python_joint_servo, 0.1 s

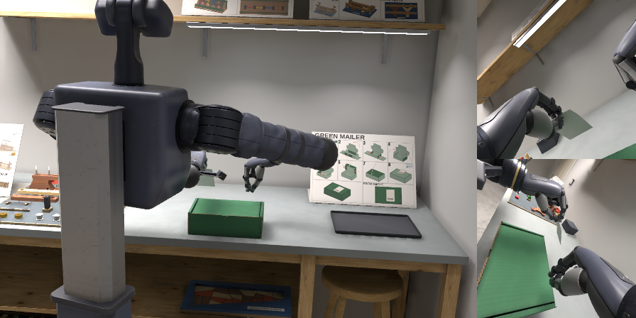R joints 70 38 -79 72 115 -53 -58, 613 -128 985, 3 17 -98, 25 95 17, 0, tips 15 41 124, 24 52 126, 6 52 126, -10 40 66, -21 39 59. L joints 58 17 -93 102 -31 -104 96, 584 46 1037, 76 23 -61, -58 -18 -80, 0, tips 15 -40 123, 23 -51 124, 6 -52 125, -10 -43 56, -22 -42 51. Torso joints 786. Base. Camera -1027 -675 1504, 91 33 -23, 35 -94 3
right.servo_j([1.229, 0.671, -1.387, 1.256, 2.007, -0.919, -1.014])
right.gripper.move(0.000)
right.move_thumb(0.015, 0.041, 0.124)
right.move_index(0.024, 0.052, 0.126)
right.move_middle(0.006, 0.052, 0.126)
right.move_ring(-0.010, 0.040, 0.066)
right.move_little(-0.021, 0.039, 0.059)
left.servo_j([1.006, 0.299, -1.631, 1.780, -0.548, -1.823, 1.677])
left.gripper.move(0.000)
left.move_thumb(0.015, -0.040, 0.123)
left.move_index(0.023, -0.051, 0.124)
left.move_middle(0.006, -0.052, 0.125)
left.move_ring(-0.010, -0.043, 0.056)
left.move_little(-0.022, -0.042, 0.051)
torso.move(0.786)
base.move(0.000, 0.000, 0.000)

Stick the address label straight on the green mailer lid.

right.servo_j([1.229, 0.672, -1.387, 1.257, 2.008, -0.918, -1.013])
right.move_thumb(0.016, 0.053, 0.120)
right.move_index(0.022, 0.045, 0.123)
right.move_middle(0.006, 0.046, 0.123)
right.move_ring(-0.010, 0.040, 0.064)
right.move_little(-0.021, 0.039, 0.057)
left.servo_j([0.926, 0.158, -1.603, 1.696, -0.670, -1.853, 1.613])
left.move_thumb(0.015, -0.050, 0.120)
left.move_index(0.022, -0.046, 0.122)
left.move_middle(0.006, -0.048, 0.123)
left.move_ring(-0.011, -0.043, 0.056)
left.move_little(-0.021, -0.042, 0.052)
